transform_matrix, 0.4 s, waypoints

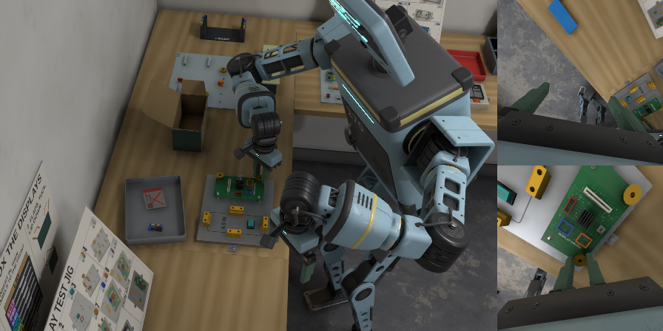R 366 -110 53, 1 0 -100, 38 -92 0, 24. L 512 361 307, 0 0 -100, 17 -98 0, 110. Base. Camera 958 1077 1430, -30 -64 -71, -93 38 5
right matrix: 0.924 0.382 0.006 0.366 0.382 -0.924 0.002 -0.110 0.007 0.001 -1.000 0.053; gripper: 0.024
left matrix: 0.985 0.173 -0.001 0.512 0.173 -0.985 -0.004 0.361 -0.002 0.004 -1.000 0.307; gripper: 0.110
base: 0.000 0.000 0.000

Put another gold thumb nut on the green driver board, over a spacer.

right matrix: 0.902 -0.432 0.005 0.365 -0.432 -0.902 0.007 -0.109 0.001 -0.008 -1.000 0.053; gripper: 0.000
left matrix: 0.985 0.173 -0.002 0.512 0.173 -0.985 -0.004 0.361 -0.002 0.004 -1.000 0.306
